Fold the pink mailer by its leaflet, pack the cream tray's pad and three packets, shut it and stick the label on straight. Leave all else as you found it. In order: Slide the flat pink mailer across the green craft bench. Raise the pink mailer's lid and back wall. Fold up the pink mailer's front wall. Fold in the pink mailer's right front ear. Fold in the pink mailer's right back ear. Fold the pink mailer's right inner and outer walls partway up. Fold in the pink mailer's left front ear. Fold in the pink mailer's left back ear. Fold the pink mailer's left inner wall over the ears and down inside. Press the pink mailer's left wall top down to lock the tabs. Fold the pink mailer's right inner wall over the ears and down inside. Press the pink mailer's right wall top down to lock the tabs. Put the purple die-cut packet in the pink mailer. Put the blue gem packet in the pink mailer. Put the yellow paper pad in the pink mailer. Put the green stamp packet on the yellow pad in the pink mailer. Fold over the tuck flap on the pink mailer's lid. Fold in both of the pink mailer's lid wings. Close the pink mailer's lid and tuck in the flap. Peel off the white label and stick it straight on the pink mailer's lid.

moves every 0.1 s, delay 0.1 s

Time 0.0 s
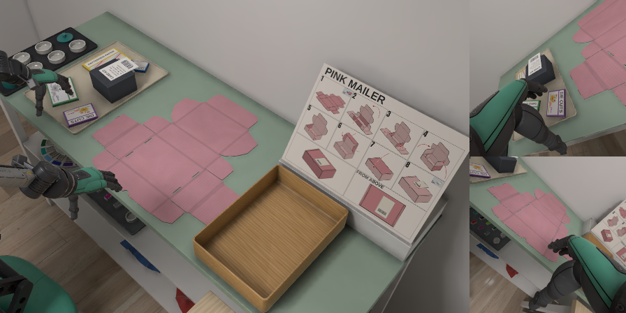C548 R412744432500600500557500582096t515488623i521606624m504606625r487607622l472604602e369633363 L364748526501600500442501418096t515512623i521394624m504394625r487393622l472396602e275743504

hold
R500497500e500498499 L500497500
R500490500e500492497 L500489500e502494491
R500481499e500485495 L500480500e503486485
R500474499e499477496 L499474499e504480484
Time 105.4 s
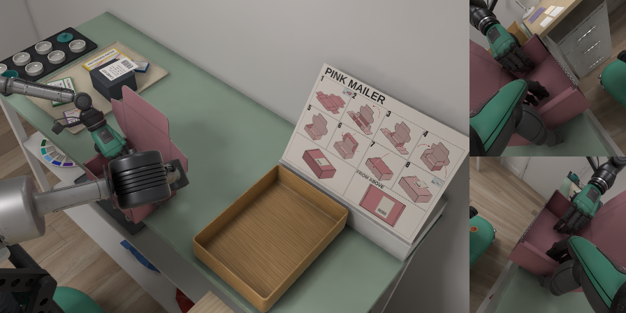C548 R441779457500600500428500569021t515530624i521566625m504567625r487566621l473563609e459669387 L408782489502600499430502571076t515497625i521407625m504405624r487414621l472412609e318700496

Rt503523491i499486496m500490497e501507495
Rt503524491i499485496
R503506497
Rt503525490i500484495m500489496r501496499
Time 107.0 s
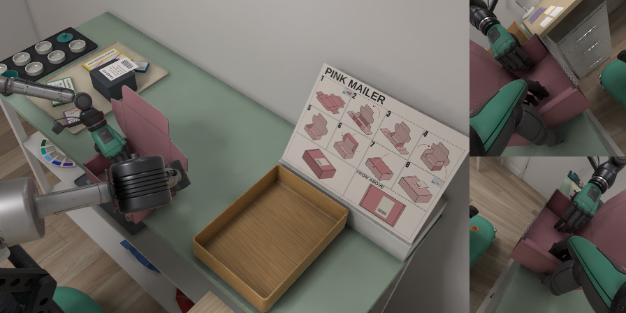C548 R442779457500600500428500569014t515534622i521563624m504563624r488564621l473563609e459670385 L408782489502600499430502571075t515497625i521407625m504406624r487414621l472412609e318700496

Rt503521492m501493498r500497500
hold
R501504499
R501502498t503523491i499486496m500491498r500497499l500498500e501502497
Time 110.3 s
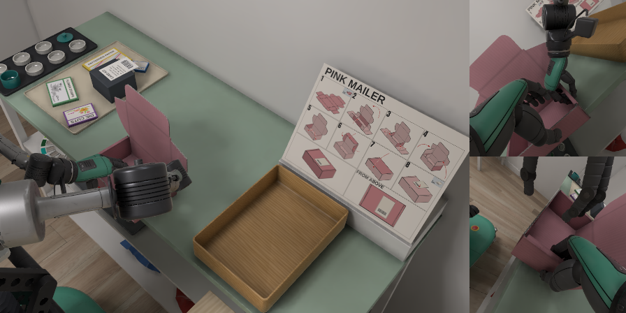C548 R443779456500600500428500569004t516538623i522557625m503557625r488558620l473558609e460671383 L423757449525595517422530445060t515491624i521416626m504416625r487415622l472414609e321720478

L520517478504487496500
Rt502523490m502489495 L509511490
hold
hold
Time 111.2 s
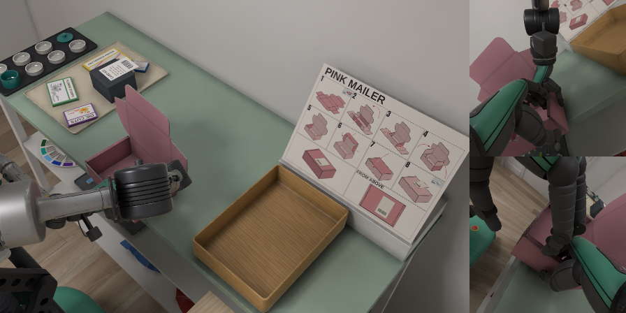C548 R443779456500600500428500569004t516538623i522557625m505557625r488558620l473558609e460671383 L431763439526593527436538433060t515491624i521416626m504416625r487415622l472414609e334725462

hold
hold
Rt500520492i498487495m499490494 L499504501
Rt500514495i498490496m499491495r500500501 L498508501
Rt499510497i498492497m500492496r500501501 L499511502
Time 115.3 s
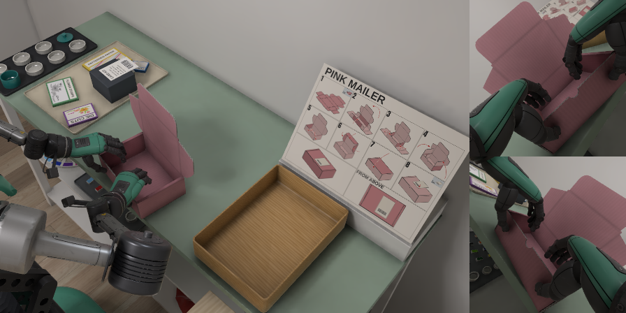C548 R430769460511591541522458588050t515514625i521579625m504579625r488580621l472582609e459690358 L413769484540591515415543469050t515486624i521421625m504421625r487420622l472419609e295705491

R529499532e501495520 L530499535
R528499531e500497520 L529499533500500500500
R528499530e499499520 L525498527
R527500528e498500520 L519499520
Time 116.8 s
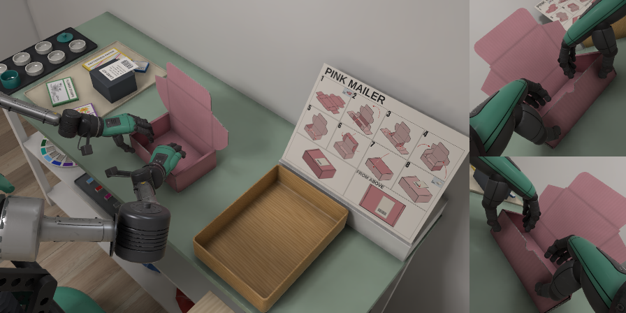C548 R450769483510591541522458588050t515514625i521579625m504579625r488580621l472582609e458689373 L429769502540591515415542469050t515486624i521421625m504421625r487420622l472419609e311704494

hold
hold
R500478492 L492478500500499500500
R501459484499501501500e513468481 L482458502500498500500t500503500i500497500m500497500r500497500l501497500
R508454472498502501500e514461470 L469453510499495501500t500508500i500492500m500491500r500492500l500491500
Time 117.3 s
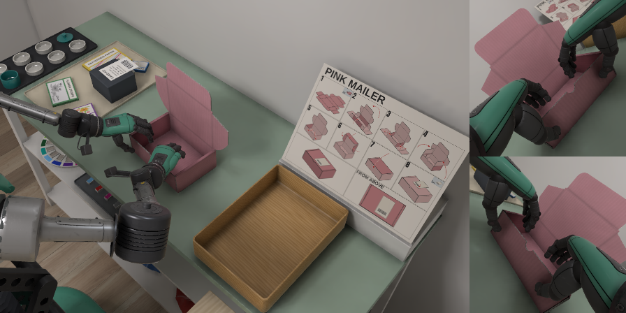C548 R450764481511591541522458588050t515514625i521579625m504579625r488580621l472582609e461683369 L428763502540590515415543468050t515486624i521421625m504421625r487420622l472418609e306699497

R514465463497502501500e509468464 L459465517499493502500t500514500i500487500m500486500r500487500l501490499
R522474455497502501500e505472454 L451475524499490502500t500517500i500486500m500483500r500485500l500489497
R527479451496503502500 L448480529499489502500t500515500i500486500m500483500r500486500l501490496
R530482448496503502500 L446483531498488502500t500514498i500489499m500486500r500487500e455473497
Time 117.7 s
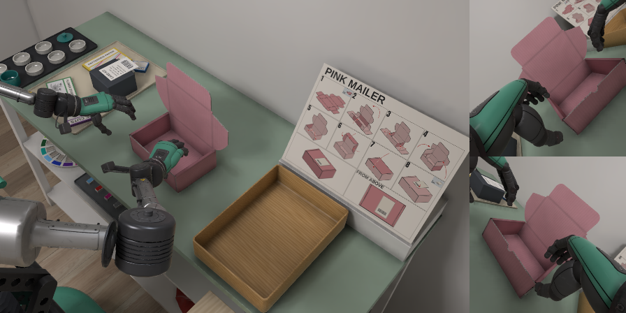C548 R455751468511592538524460589050t515514625i521579625m504579625r488580621l472582609e463673357 L413751508537591518418541461075t515498625i521408626m504407625r487407622l473408608e294691499

R530482448496503502500 L445483531498488502500r500490500l500492496e457471494
R529482448496503502500e484489444 L444483531499488502500i500495499l499494497
R529483448496504502500e478498444 L445483531499488502500
R530482448496503502500e474500446 L445482531499488502500
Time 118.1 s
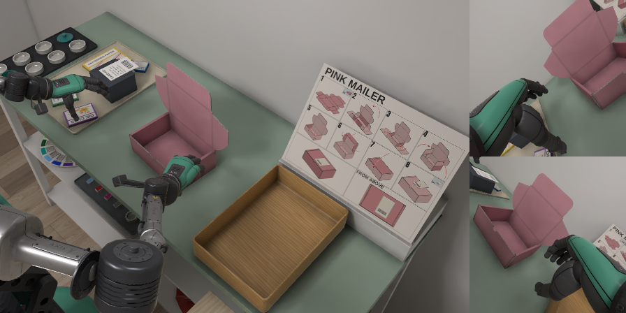C548 R469744444511594532530467589050t515514625i521579625m504579625r488580621l472582609e457666329 L388743522531592522426538445096t515512623i521395624m504394625r487393622l472397603e272678495

R531482448496503501500 L445482531499489502500
R530482449496503501500 L446484531499489503500
R528484452496503502500 L450485529498489502500
R518489469 L468489519499493501500
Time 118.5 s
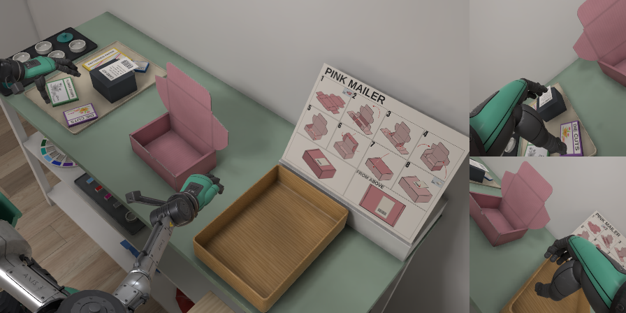C548 R482736423510596526535472590050t515514625i521579625m504579625r488580621l472582609e446667311 L366736535525594525435535433096t515512623i521395624m504394625r487393622l472396602e259667487

L487496508500497501500
R501500499
L501501501
hold
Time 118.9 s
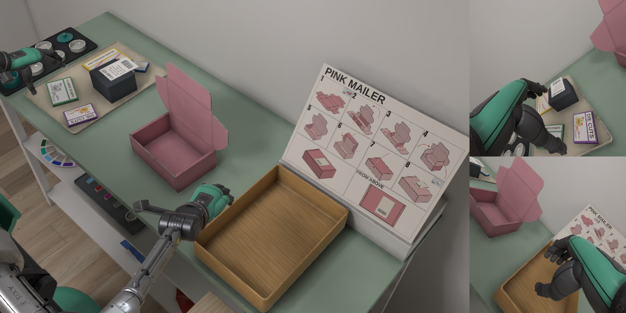C548 R485735417509597524535474590050t515514625i521579625m504579625r488580621l472582609e444667309 L360734538523594526437534430096t515512623i521395624m504394625r487393622l472396602e258666486

hold
Li500499500
Lt500504499i500495498m500498499
Lt500511495i500486493m500491495r500495497l500497498
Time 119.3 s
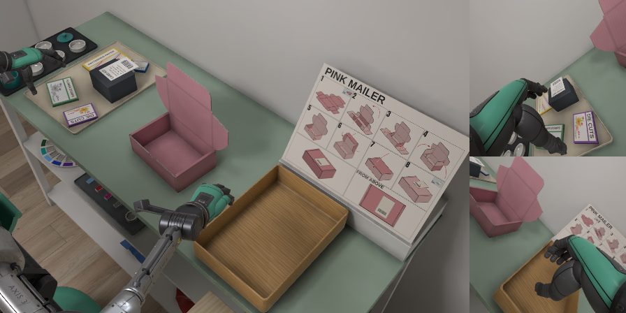C548 R485735417509597524535474590050t515514625i521579625m504579625r488580621l472582609e444667309 L360734538523594526437534430096t515512623i521395624m504394625r487393622l472396602e258666486

Lt500518489i500480487m500485490r500491494l499491494
Lt500519485i500481486m500484488r500481487l499487490
Lt502513488i500487489m500485488r500481486l497482483
Lt500507493i500493492m500490492l498487487
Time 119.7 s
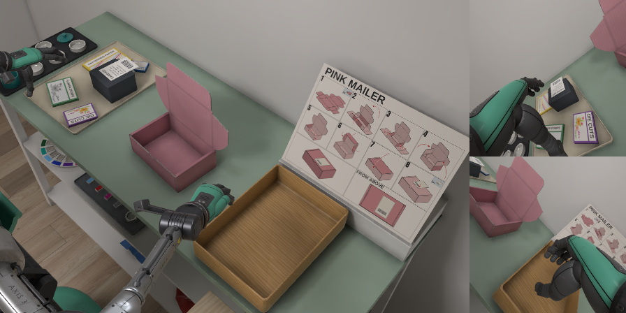C548 R485735417509597524535474590050t515514625i521579625m504579625r488580621l472582609e444667309 L360734538523594526437534430096t515532611i521375612m504378615r487379613l471386595e258666486

Lm500494495r500493494
Li500499498l499496495
hold
B500504496
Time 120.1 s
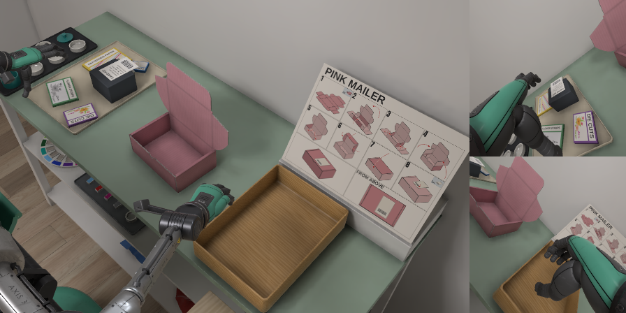C548 R485735417509597524535474590050t515514625i521579625m504579625r488580621l472582609e444667309 L360734538523594526437534430096t515536606i521371607m504370608r487369605l469376585e258666486

B500511490
B500520483
B500527477
B500534471
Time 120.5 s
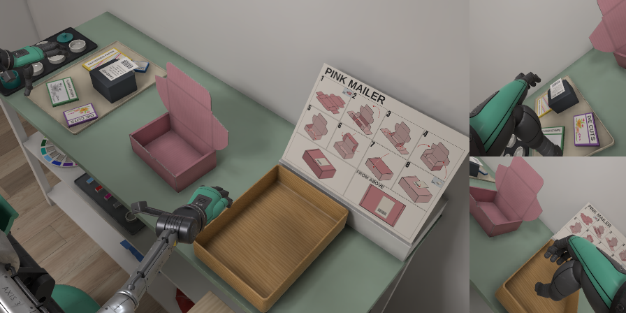C548 R482735416510597524539474589050t515514625i521579625m504579625r488580621l472582609e435667309 L361734540523594525435534432096t515536606i521370607m504370608r487369605l469375584e256666494

B500540466
B500546461
B501551456
B501555453
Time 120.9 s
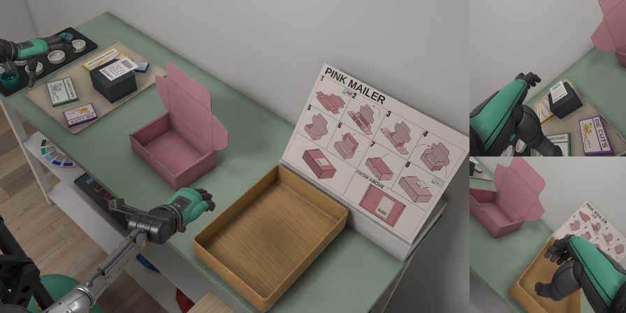C548 R472735414512597523546474585050t515514625i521579625m504579625r488580621l472582609e419667312 L363734549526594523430534438096t515536606i521370607m504370608r487369605l469375584e255666510

B501558451
B501559449
B501560448
B501559449
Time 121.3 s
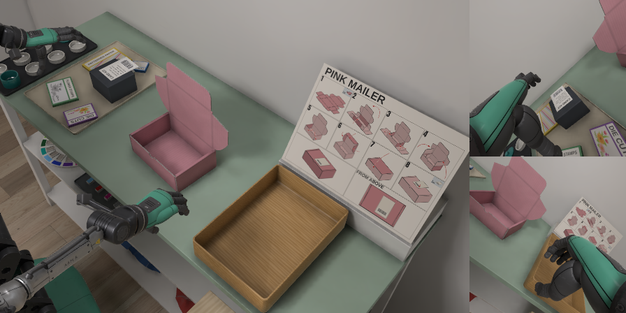C548 R455734413516597521559474577050t515514625i521579625m504579625r488580621l472582609e383667321 L368734563529594519421534450096t515536606i521370607m504370608r487369605l469375584e256666545

B501557451
B501554454
B501550457
B500546461
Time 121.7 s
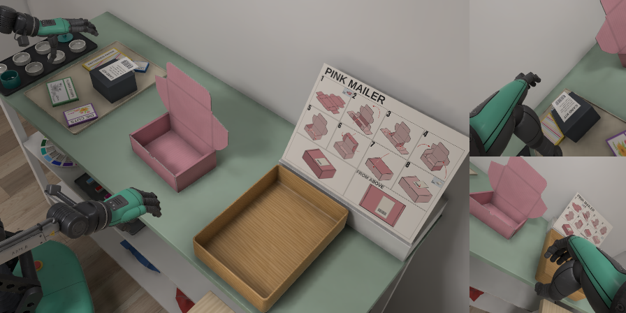C548 R441735414518597518569474568050t515514625i521579625m504579625r488580621l472582609e357667332 L374734575531594514415534461096t515536606i521370607m504370608r487369605l469375584e261666571

B500540466
B500533472
B500525478
B500518485
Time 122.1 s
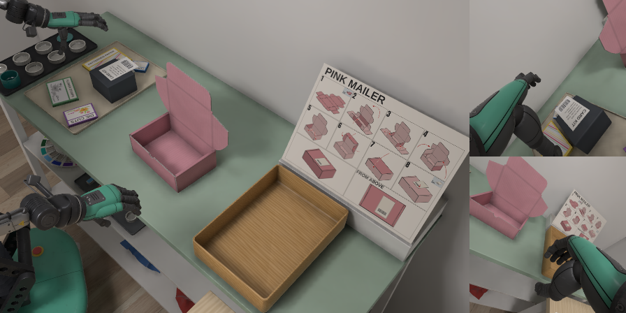C548 R432734416520597516574474562050t515514625i521579625m504579625r488580621l472582609e344667340 L379735582532594512412534468096t515536606i521370607m504370608r487369605l469375584e265666584

B500510492
hold
hold
hold
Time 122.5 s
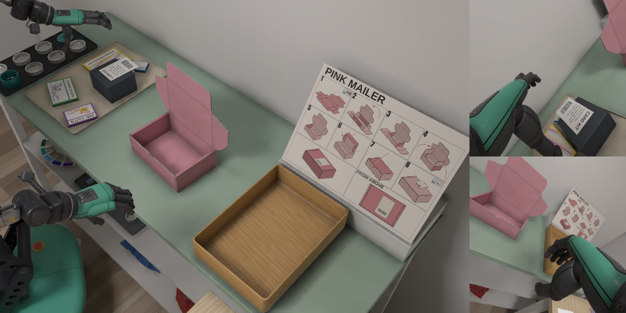C548 R429734417520597516576474560050t515514625i521579625m504579625r488580621l472582609e339667343 L381735584533594511411534471096t515536606i521370607m504370608r487369605l469375584e267666590

hold
hold
hold
R500499500 L500499500
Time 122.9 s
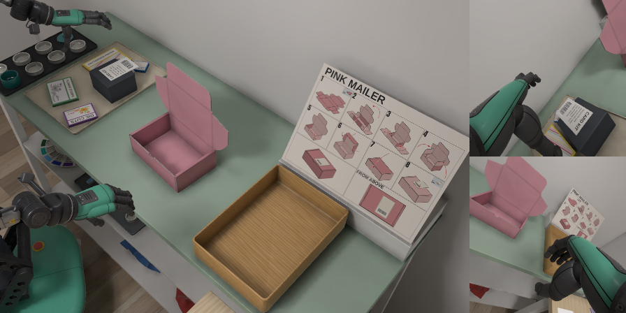C548 R429735416520597516576474560050t515514625i521579625m504579625r488580621l472582609e339667343 L381734583533594511411534471096t515536606i521370607m504370608r487369605l469375584e267666590

Re498504500 Le499502500
Re497507499 Le498504500
Re496510499 Le497507499
R500498501e496512499 Le496508499
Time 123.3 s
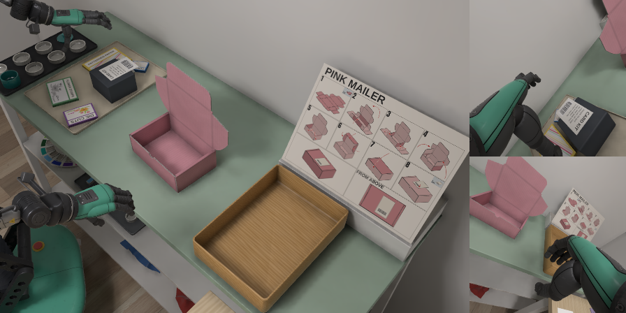C548 R429735416520597516576474560050t515514625i521579625m504579625r488580621l472582609e338669343 L381734583533594511411534471096t515536606i521370607m504370608r487369605l469375584e266667590

Re495515499 L500499500e496509499
Re495517499 Le495510499
Re495519499 Le495512499
Re495521499 Le495513498
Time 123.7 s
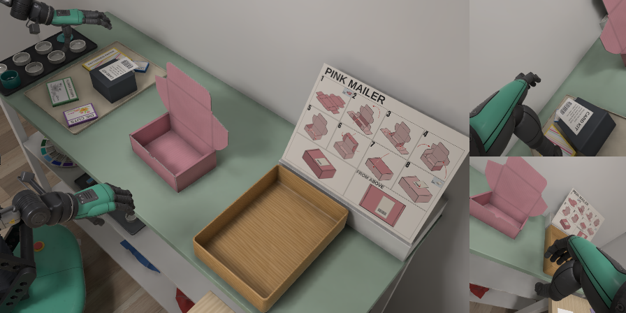C548 R429734416520597516576474560050t515514625i521579625m504579625r488580621l472582609e336676342 L381734583533594511411534471096t515536606i521370607m504370608r487369605l469375584e264671589

Re495522499 Le495514498
Re495523500 L500499500e495515498
Re496523500 Le495515498
R501498500e497521500 Le496514498
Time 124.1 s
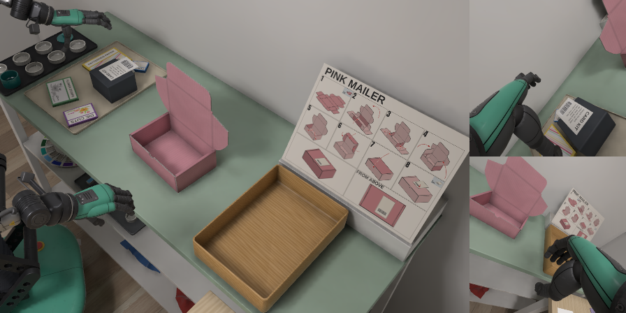C548 R429735416520597516576474560050t515514625i521579625m504579625r488580621l472582609e334685342 L381734583533594511411534471096t515536606i521370607m504370608r487369605l469375584e262677588

Re498519500 Le496513498
Re499520501 Le497513498
Re499520501 Le497513498
Re499519501 Le497512498
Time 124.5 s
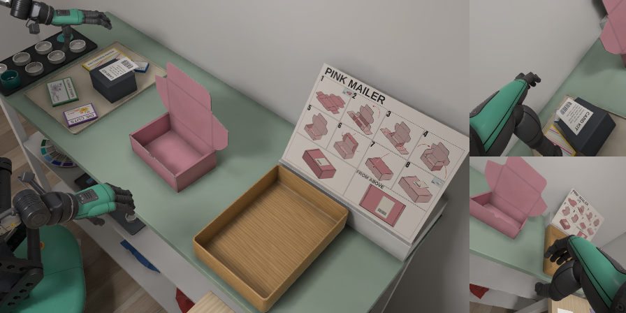C548 R429734416520597516576474560050t515514625i521579625m504579625r488580621l472582609e333693342 L381734583533594511411534471096t515536606i521370607m504370608r487369605l469375584e261683588

Re500518501 Le498512498
Re500517501 Le498512498
R500500501e501517501 Le498512498
Re501517501 Le498511497
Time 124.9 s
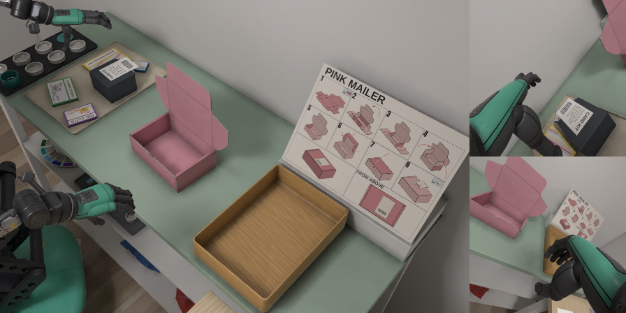C548 R429734416520597516576474560050t515514625i521579625m504579625r488580621l472582609e333700343 L381734583533594511411534471096t515536606i521370607m504370608r487369605l469375584e260687587

Re502522502 Le498514497
R500501500e502523502 L500501500e499516497
Re503521502 Le499516497
Re503516501 L500501500e499512498
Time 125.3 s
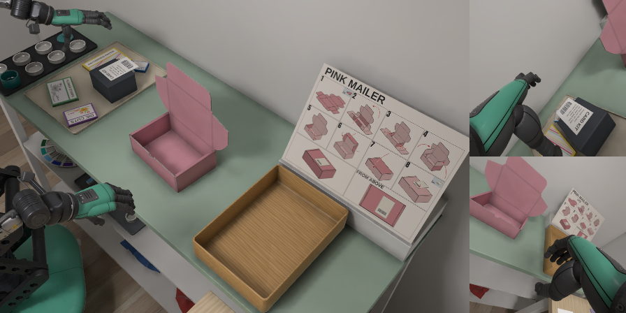C548 R429734416520597516576474560050t515514625i521579625m504579625r488580621l472582609e334709344 L381734583533594511411534471096t515536606i521370607m504370608r487369605l469375584e259693586

R500500500e502512501 Le500509498
Re503508501
R500503500
hold
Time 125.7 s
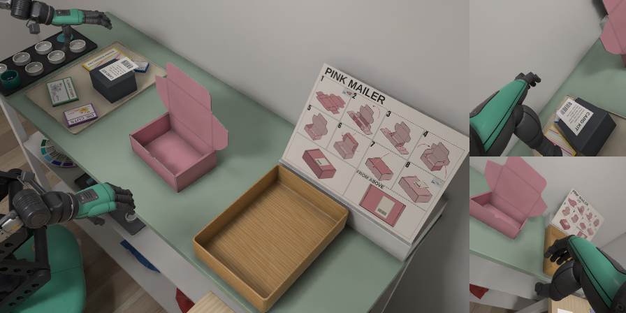C548 R429734416520597516576474560050t515514625i521579625m504579625r488580621l472582609e335712344 L381734583533594511411534471096t515536606i521370607m504370608r487369605l469375584e259696585

R500501500
hold
hold
L497507491500511503500t500497503i500503503m500503503r500504503l501503504
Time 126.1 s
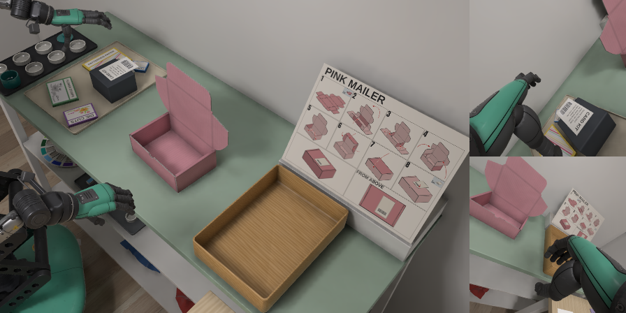C548 R429734416520597516576474560050t515514625i521579625m504579625r488580621l472582609e335713344 L381734583533594511411535471096t515536606i521370607m504370608r487369605l469375584e259696585

L494513481501523506500t500491508i500509508m500509508r500510508l503508509
L492515476502528507500t500488510i500512510m500511510r500513510l503511511
L492515476502529507500t500490508i500512509m500512509r500512509l502511510e502502501
L492515476501529507500t500492504i500512508m500512508r500512508l500511509e505508504
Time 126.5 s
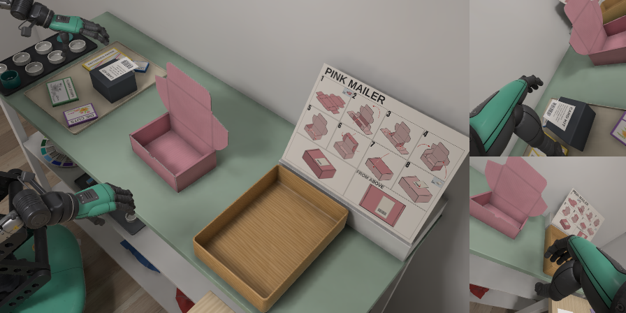C548 R429734416520597516576474560050t515514625i521579625m504579625r488580621l472582609e335713344 L379739576527596504404528499096t515527614i521380615m504379616r487379613l472384594e258694584

L493515475501529507500t500495503i500512508m500513508r500512507l500510508
L493514475501529507500t500496502i500512507m500512506r500512505l500510507
L493514475501529507500t500496502i500513504m500512503r500512503
L493515475501529507500t500495503i500511503m500505501r500510501l500504502
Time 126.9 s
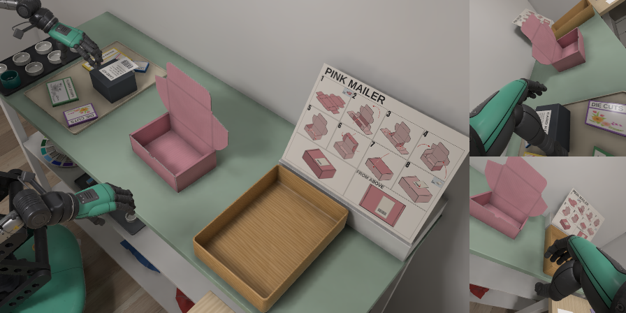C548 R429734416520597516576474560050t515514625i521579625m504579625r488580621l472582609e335713344 L375746564517599497411516543096t515519619i521396625m504396625r487396621l472398604e263699587

L493515475501528507500t500492504i500504500m500505500l500503502
L493515475502528507500t500491504i500498499m500504500
L493515475502528507500t500488503l500498499
L493515475502529508500l500499500
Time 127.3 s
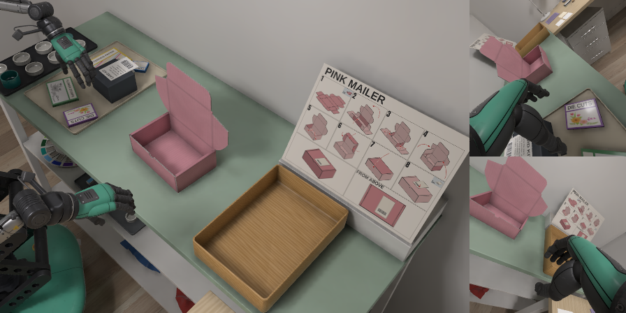C548 R429735416520597516576474560050t515514625i521579625m504579625r488580621l472582609e335713344 L372752554505600495434507575091t515509624i521405627m504402625r487402622l472401605e273705592

L493514477501527507500l500501500
L496509485501517505500
L498503494t500497501i500492498
Lt500493501i500495499m500502500
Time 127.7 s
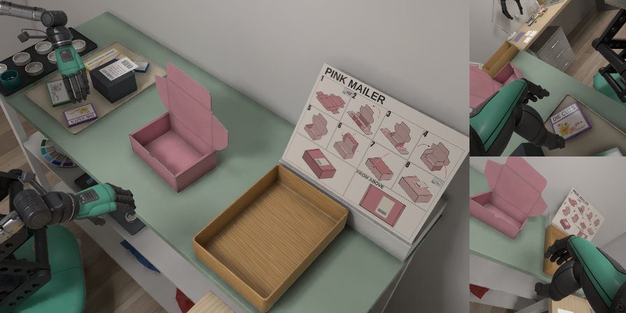C548 R429735416520597516576474560050t515514625i521579625m504579625r488580621l472582609e335713344 L370756548497600497455502589085t515504624i521404627m504402625r487402622l473405607e283710594

Lt500501500i500497498m500501500
Lt500502499
Lt500504499i500502499m500499500
L500513500
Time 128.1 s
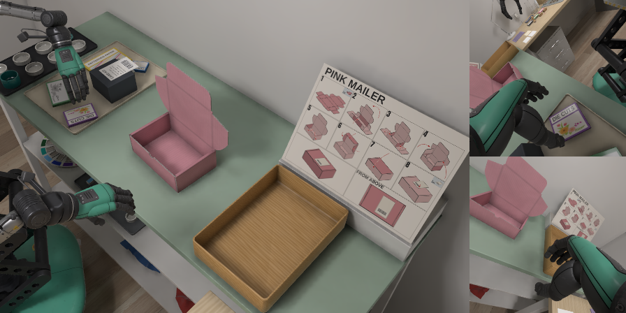C548 R429735416520597516576474560050t515514625i521579625m504579625r488580621l472582609e335713344 L369756548497600497454502589085t515503624i521402625m504403625r487402622l473405607e283710594

L500536501502501501500
L500547502505501503500
L500541502510501504500
L500530501510500504500
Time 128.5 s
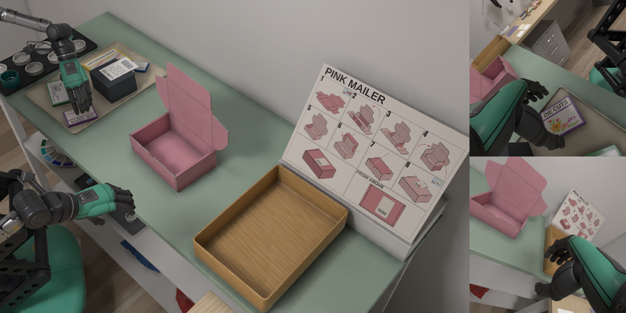C548 R429735416520597516576474560050t515514625i521579625m504579625r488580621l472582609e335713344 L369770548494600501455496589086t515504624i521403625m504402625r487402622l473405607e284713594

L499523500
L498517502502500501500
L497509506
L496504508
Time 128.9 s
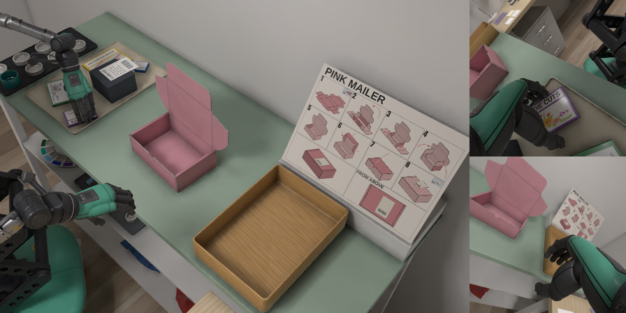C548 R429735416520597516576474560050t515514625i521579625m504579625r488580621l472582609e335713344 L369778549491599509456488589086t515504624i521403625m504402625r487402622l473405607e287716595

L495502510
L496499508
L498493503498500499500
L500489499495500497500
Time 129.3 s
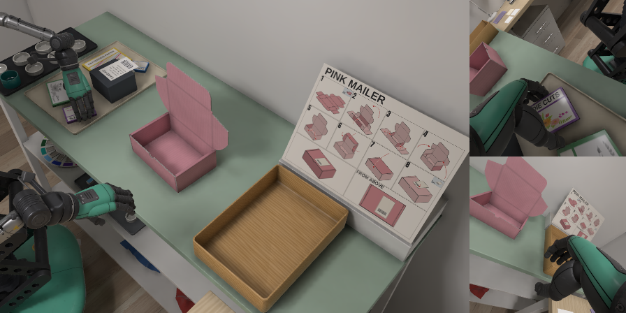C548 R429735416520597516576474560050t515514625i521579625m504579625r488580621l472582609e335713344 L367779553491599509456488589086t515504624i521403625m504402625r487402622l473405607e285715594

L501490497490500495500
L501493498490500495500
hold
L500499500498500499500
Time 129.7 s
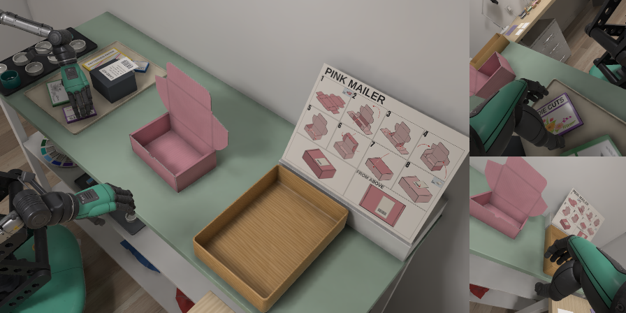C548 R429735416520597516576474560050t515514625i521579625m504579625r488580621l472582609e335713344 L368775551497600497455501589086t515504624i521403625m504402625r487402622l473405607e282712594

hold
L500500500
L500504501
L501511502500502500500
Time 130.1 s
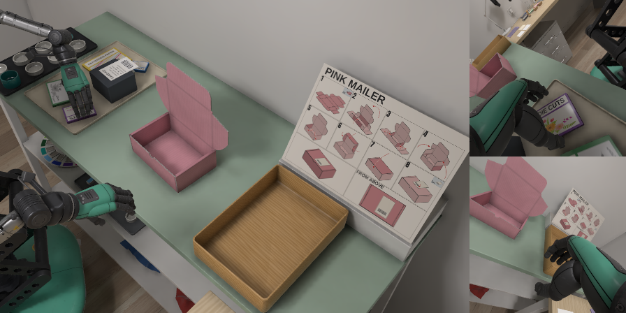C548 R429735416520597516576474560050t515514625i521579625m504579625r488580621l472582609e335713344 L368775551498600497455502589086t515504624i521403625m504402625r487402622l473405607e281712594

L501515502
L501515500
L500511500
hold
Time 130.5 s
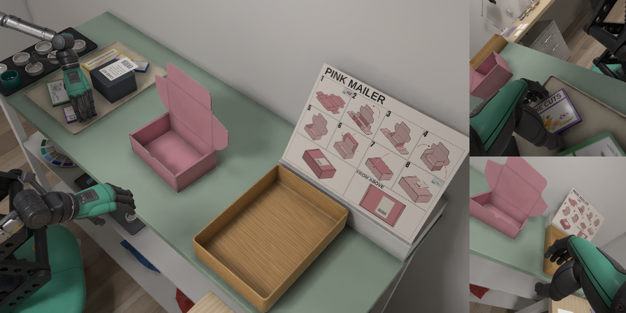C548 R429735416520597516576474560050t515514625i521579625m504579625r488580621l472582609e335713344 L368781552497600496457502590086t515504624i521403625m504402625r487402622l473405607e283714594

hold
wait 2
L499503500
L499504500
hold
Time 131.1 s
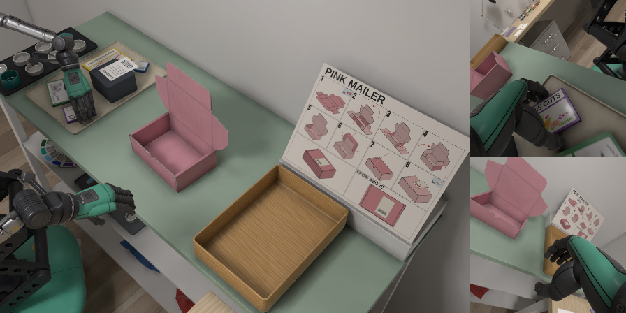C548 R429735416520597516576474560050t515514625i521579625m504579625r488580621l472582609e335713344 L368781552498600496457503590086t515504624i521403625m504402625r487402622l473405607e283714594

hold
Lt500500501
Lt500496500i500504500m500504500r500503500l500504502
Lt500494500i500506500m500506500r500505500l500506502
L499505501t500496500r500505500
Lt500493500i500506500r500505500l500504501
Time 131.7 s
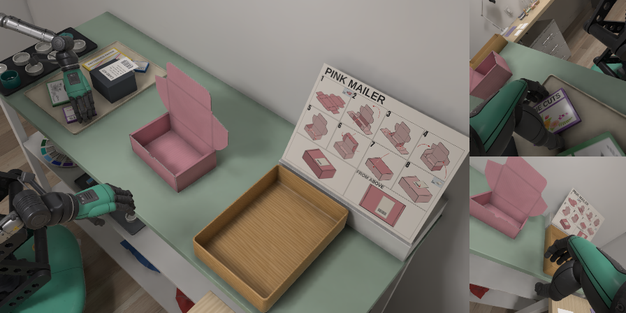C548 R429735416520597516576474560050t515514625i521579625m504579625r488580621l472582609e335713344 L368781552498600497457502590083t515504624i521407625m504404624r487406622l473410609e283714594

Lt500492501i500506500m500506501r500505500l500506500
Li500506500r500505500
Lt500492501i500506500m500506501r500505500l500504500
Li500506500r500505500l499505500
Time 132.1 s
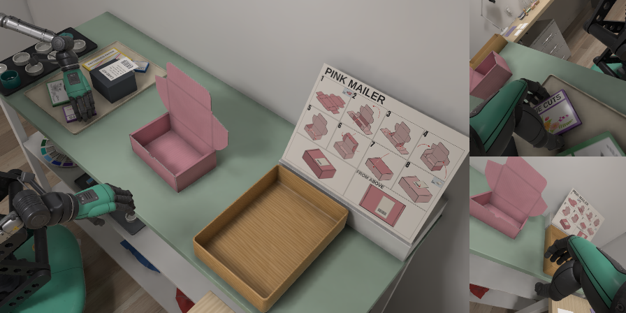C548 R429735416520597516576474560050t515514625i521579625m504579625r488580621l472582609e335713344 L368781552498600497457502590078t515502624i521414625m504405625r487411621l473417609e283714594

Lt500497500i500501500r500505500l500505500
Lr500505500l500505500
Li500501500m500501500r501500500l500499500
Lt500489501i500505500m500503500r500501500l500493500
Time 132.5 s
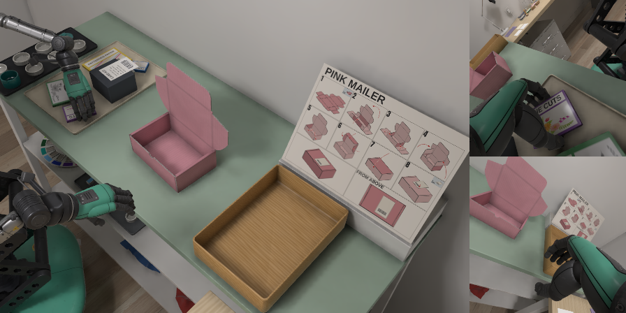C548 R429735416520597516576474560050t515514625i521579625m504579625r488580621l472582609e335713344 L368781552498600497457502590077t515503624i521415625m504405625r487415622l473422609e283714594

Lt501482501i500508500m500505500r500502500
Lt501478501i500510500m500507501
L500501501r500503500
L500484500i500510500
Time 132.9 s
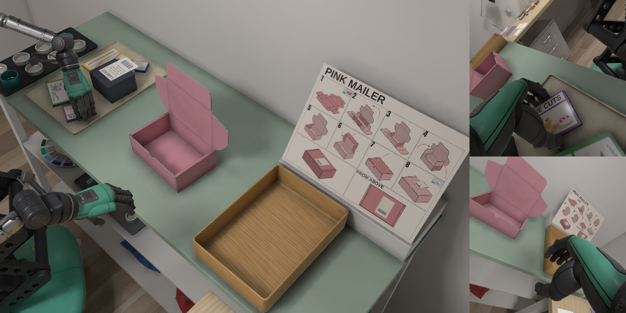C548 R429735416520597516576474560050t515514625i521579625m504579625r488580621l472582609e335713344 L368781552498600497457502590074t515501624i521416625m504407625r487415622l473415609e283714594

L500465500i500512499r500504500
L503449500
L507447498
L520457496500498501500
